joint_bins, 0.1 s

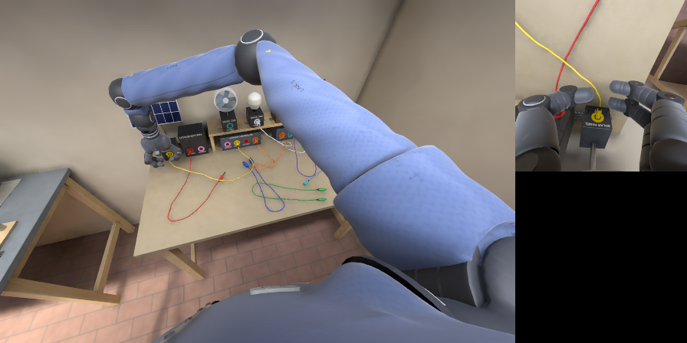R joints 97 -5 -107 75 -71 6 73, 810 255 948, 11 5 -99, -13 99 4, 23, tips 0 -23 159, 15 22 160, -15 22 160. Torso joints 744. Base. Head -15 49. Camera 133 -20 1556, 63 -17 -76, -26 -97 0

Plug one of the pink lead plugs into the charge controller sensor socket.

129 137 129 145 128 125 127 38 128 128 128 128 128 128 128 128 128 128 128 128 128 128 128
